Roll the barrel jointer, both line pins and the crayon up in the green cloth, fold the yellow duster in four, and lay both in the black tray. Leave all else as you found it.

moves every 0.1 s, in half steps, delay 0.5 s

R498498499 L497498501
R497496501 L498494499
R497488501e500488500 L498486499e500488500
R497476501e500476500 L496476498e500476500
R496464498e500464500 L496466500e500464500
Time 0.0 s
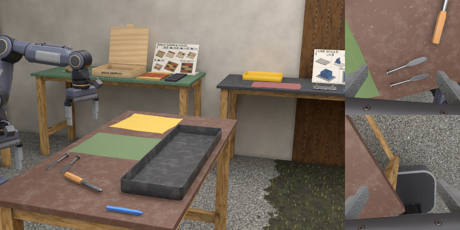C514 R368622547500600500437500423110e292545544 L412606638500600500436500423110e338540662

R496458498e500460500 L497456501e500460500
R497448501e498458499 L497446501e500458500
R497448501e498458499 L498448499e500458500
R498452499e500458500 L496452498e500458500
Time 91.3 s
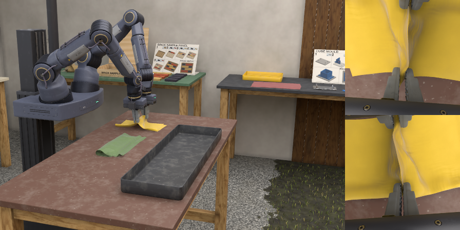C514 R452644776506599515593500464003e418528724 L462645800500600500407500537008e444517832

L499502502
L497502501
hold
hold
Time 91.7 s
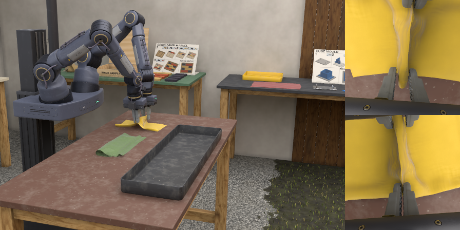C514 R452644776506599515593500464003e418528724 L462646800500600500407500537015e445518832

hold
L497494501
L495490502
L495484502
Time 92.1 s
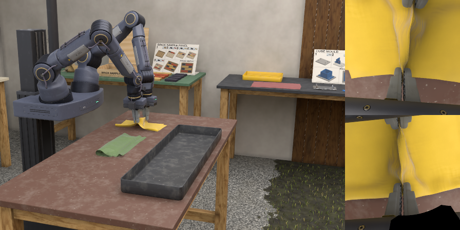C514 R452644776506599515593500464003e418528724 L462647800500600500407500537003e446519831

L496482500
L497486501
hold
hold
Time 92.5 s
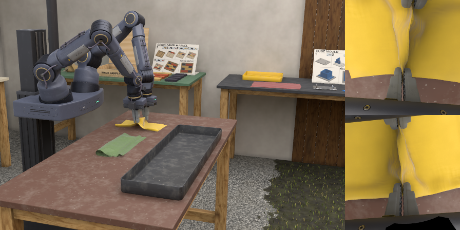C514 R452644776506599515593500464003e418528724 L462647800500600500407500537003e445519831

hold
R498458499 L498458499
R498416499 L498416499
R497398501 L497396501
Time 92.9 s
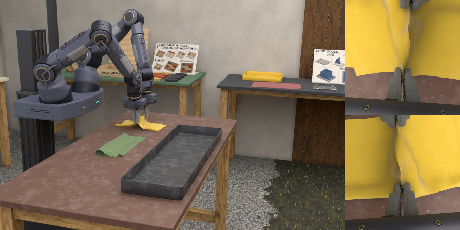C514 R452644776506599515593500464003e418528724 L462644800500600500407500537003e444516833

R497400501 L497400501
R500400500 L498400499
R498408499 L498408499
R497444501 L498444499
L498480499
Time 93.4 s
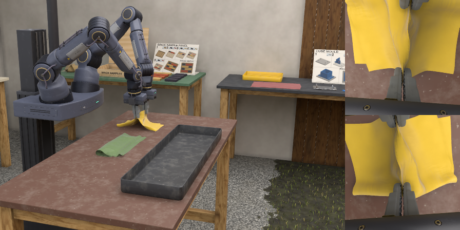C514 R452635776506599515593500463003e414523722 L462635800500600500407500537003e440511837

hold
R498500499
hold
R497498501
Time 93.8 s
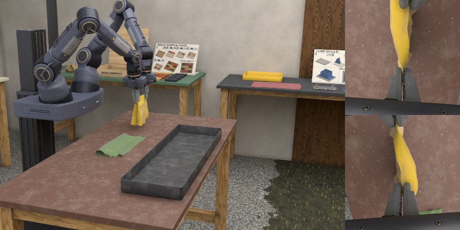C514 R452615776506599515593500463003e404513719 L462615800500600500407500537003e429502847

hold
hold
hold
hold
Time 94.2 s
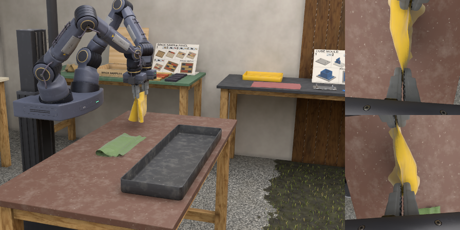C514 R452612776505599515593500463003e403513719 L462612800500600500407500537003e428501848

B501499500
B505493500
B513483500
B521472500
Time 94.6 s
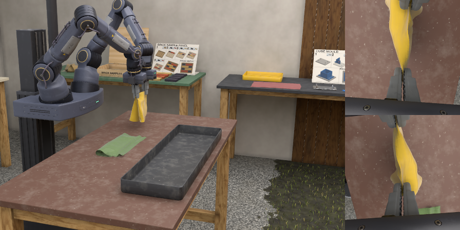C514 R452612776506599515593500463003e403513719 L462612800500600500407500537003e428501848

B528463500
B533456499
B536453499
B538451500
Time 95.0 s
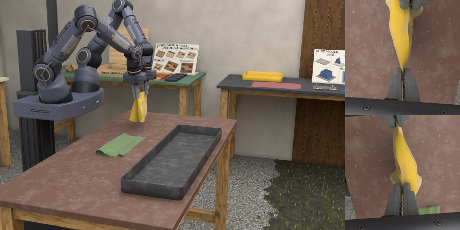C514 R452612775506599515593500463003e403513718 L462612799500600500407500537003e428501846

B538450500
B536453499
B531459499
B526466500
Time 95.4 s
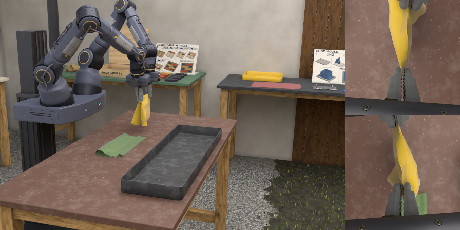C514 R459612756506599515593500463003e409513700 L468612780500600500407500537003e435501828

B519475500
B510486500
hold
hold
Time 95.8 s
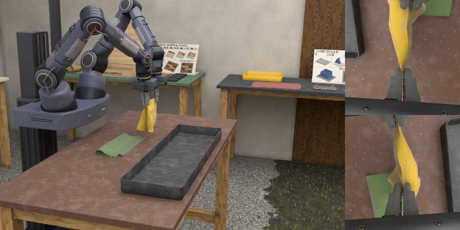C514 R467612732505599515593500463003e418513675 L477612756500600500407500537003e443501804

hold
hold
hold
hold
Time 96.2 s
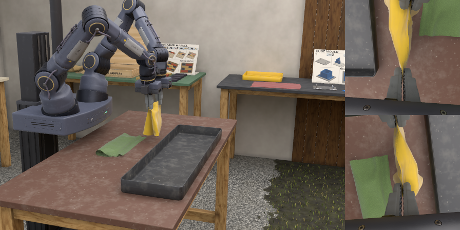C514 R472612718506599515593500463003e422512662 L482612742500600500407500537003e448501791

hold
hold
hold
hold
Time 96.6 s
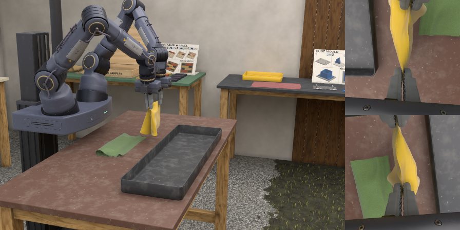C514 R471612719506599515593500463003e422512662 L481612743500600500407500537003e448501791

hold
hold
hold
hold
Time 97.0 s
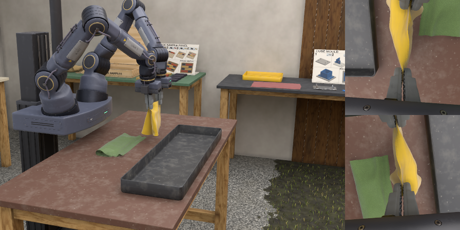C514 R471612719506599515593500463003e422513662 L481612743500600500407500537003e448501791

hold
hold
hold
hold
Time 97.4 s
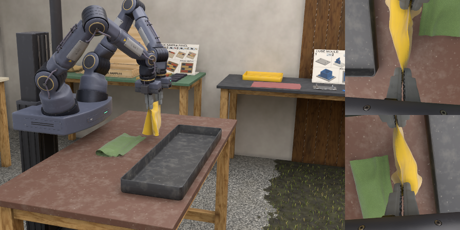C514 R471612719506599515593500463003e422513662 L481612743500600500407500537003e448501791

hold
hold
hold
hold
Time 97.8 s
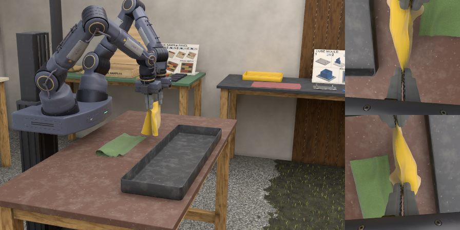C514 R471612719506599515593500463003e422513662 L481612743500600500407500537003e448501791

R539512491 L538514493
R579526483 L576530484
R597534474500500500500 L595534478
R595528471499500497500 L590528475499500497500
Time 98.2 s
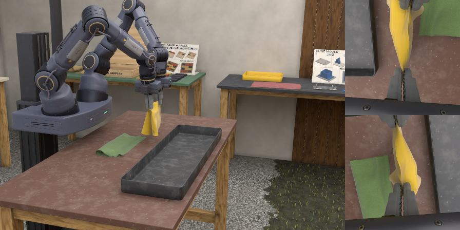C514 R471612719506599515593500463003e422513662 L481612743500600500407500537003e448501791

R583526471497498492500 L579524474496498491500
R575528474496496486500 L571528477496496486500
R568534477494496486500 L566534478495496484500
R563538479494498486500 L560538480494496486500
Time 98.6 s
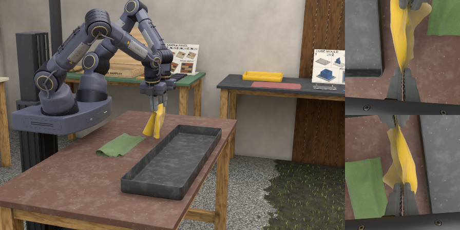C514 R480615717505599515593500463003e427517662 L489615741500600500407500537003e453506788

R557540482496496486500 L553540481496496486500
R552544482496496486500 L552544482496496486500
R551548481496496486500 L551546481496496486500
R550548483496498486500 L550546483496496486500
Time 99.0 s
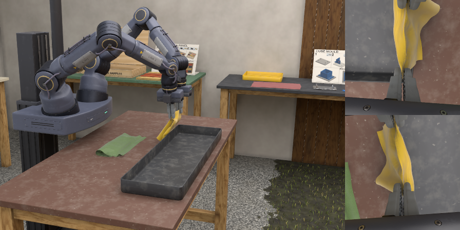C514 R499621711510599514594496465003e435527663 L508622736504600498407504536003e463515782

R551548481496498486500 L550546483496498486500
R550546483496496486500 L550546483495498488500
R550548483496498491500 L549546485496498491500
R547546484497500496523 L544544485498498495523
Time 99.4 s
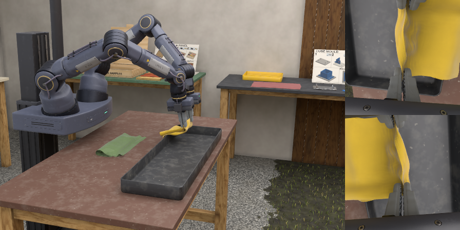C514 R512631707518598510594486468003e441536666 L520631731514599495407514533003e469523776

R528530490 L527528492
L506510497
R497500501 L498500499
R497498501
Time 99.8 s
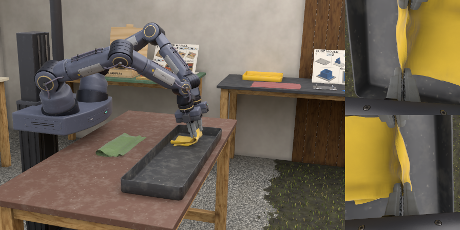C514 R523641703527596508593476471003e446545668 L531642727522597493408523530003e474533771

hold
hold
hold
hold
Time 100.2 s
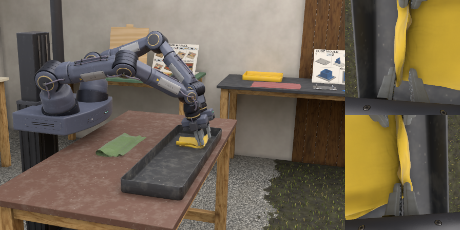C514 R530648701528596507592475471003e449554670 L538648726524597492408525529025e477541769

hold
R501452498e493482492 L501456498
R499408497500500500514e486456488 L501416498500500500513
R479396493499500502500e478438482 L487400500501500503500
R451416490499500506527 L466418505502500505526
R421446483498500508500 L435442507503500508500
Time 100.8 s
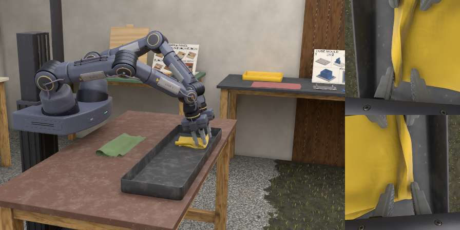C514 R530648701528596507592475471026e449554670 L538648725524597492408526529026e477541769

R398480480497500510539 L409474511503500508528
R386496476499500511500 L397490511503500508500
R387498474499502511524 L396498513503500508514
R385500473499502511500 L396500513503500508500
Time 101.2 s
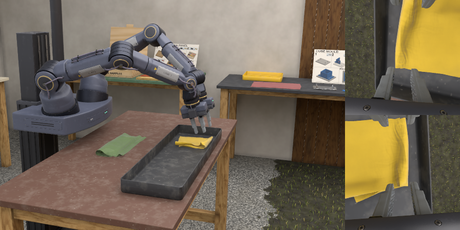C514 R527632700527596507593476471026e446546668 L536632725523597492408524529030e474533771

R386502476497500510513 L397500511503500508513
R388502477497500510500 L397498511503500508500
R390500478498500508513 L399500512503500508513
R390498478500500509500e449466477 L400500513503500508500
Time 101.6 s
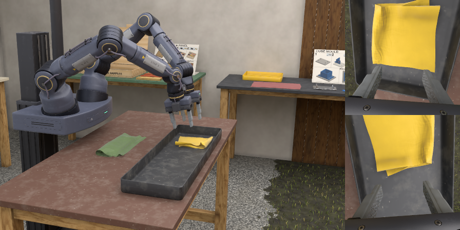C514 R506627695521598505594481471072e436530660 L518627727518598494406519530072e466520775

R386500476499502511500e449470477 L396498513503500508500
R390500478497502510500 L399498512503500508500
R386500476497500510500 L397500511503500508500
R390498478497500510500 L399500512503500508500
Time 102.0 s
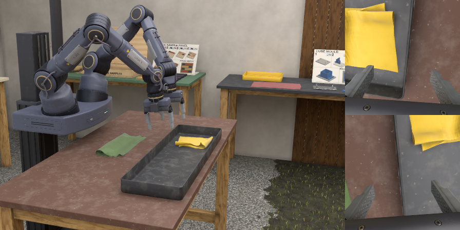C514 R485627691515599503595486471091e425519655 L498627730513599495406514530091e459511775

R388500477499500511500 L397500511503500508500
R390500478499500511500 L398498514503500508500
R396500479498502508500 L403498512503500508500
R436498489 L442500508
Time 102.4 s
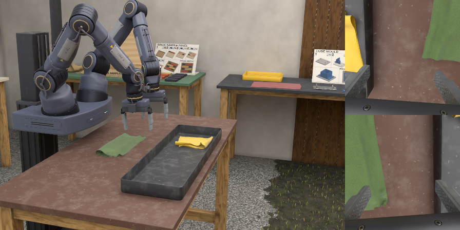C514 R458627685508600502595493470104e413511652 L474627733507600497405508530104e451505775

R477498497499500502500 L478500502
L499500502
hold
hold
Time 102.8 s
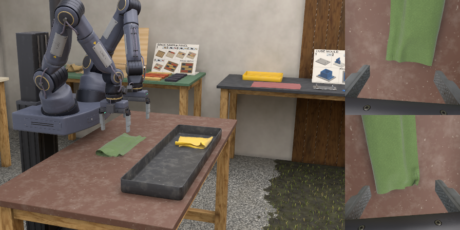C514 R434627680501600501595499470104e401505650 L452627736502600499405502530104e444500773

R497500501
R500520509 L498520499
R508556523 L497558496
R513580527 L499582493
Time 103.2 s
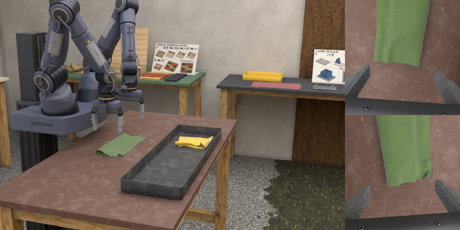C514 R429627679500600500595500470104e397503651 L448627736500600500405500530104e442499772

R509586521e607558525 L497588492
R501574512500498500500e584554522 L496574495
R496560507 L495558497
R498538504500500500500 L499538497
R499520502 L500520500500500500500
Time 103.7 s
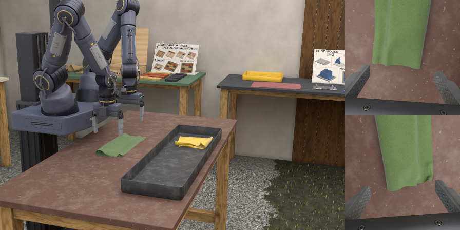C514 R430632681500600500595500470104e405506652 L447633736500600500405500530104e444502766

R497508501500500500483 L497508501500500500483
R496502503 L494502503
R494500503500500500465 L492500503500500500465
R491500504 L491500504
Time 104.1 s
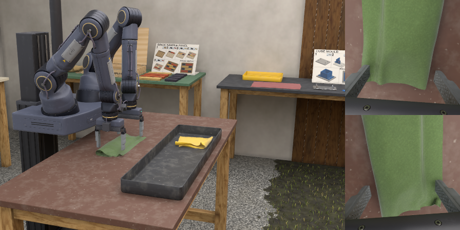C514 R431649684500600500596500471104e424517657 L447649734500600500405500530104e447513747

R491500504500500500460 L491500504502500501490
R491500504500500500469 L491500504502500501490
R492500503500500500490 L492500503499500502490
R492500503500500500490 L494500503499500502490
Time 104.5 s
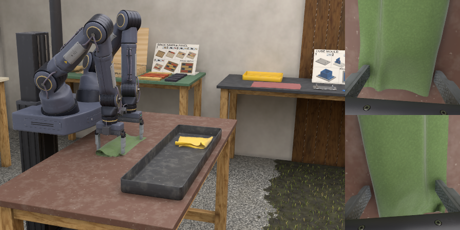C514 R431652684500600500596500470104e426520657 L447652734500600500405500530101e446515743

R492500503500500500490 L494500503500500500490
R492500503500500500490 L491502504500500500490
R492500503500500500490 L491502504500500500490
R491500504499500502490 L491500504502500501490
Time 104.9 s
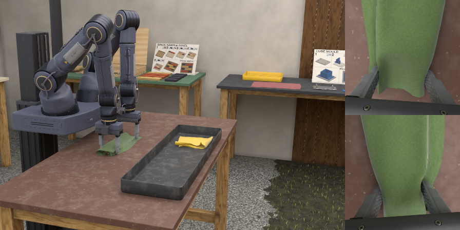C514 R430652685500600500596500470054e426520657 L445652735500600500405500530076e445515742

R492500503499500502490 L493500505502500501490
R496500503500500500490 L496500503499500502490
R497500501500500500490
R497500501500500500490 L497502501500500500490
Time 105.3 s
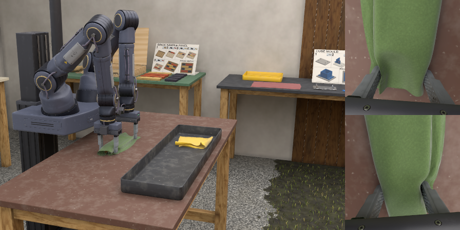C514 R428652685500600501596500470059e426520656 L444652735500600500405501530067e443515741

R498500504500500500490 L496502503500500500490
R499500502500500500490 L496500503502500501490
R499500502500500500490 L498500504502500501490
R497500501500500500490 L499502502500500500490
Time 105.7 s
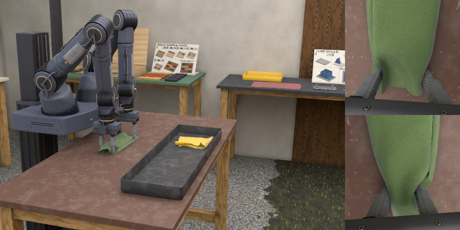C514 R427652685500600500596500470036e426520656 L443652735500600500405500530058e443515741

R497500501500502500490 L499502502500500500490
R499500502500502500490 L496500503500500500490
R499500502500500500490 L496500503499500502490
R500500500500500500490 L496502503499500502490
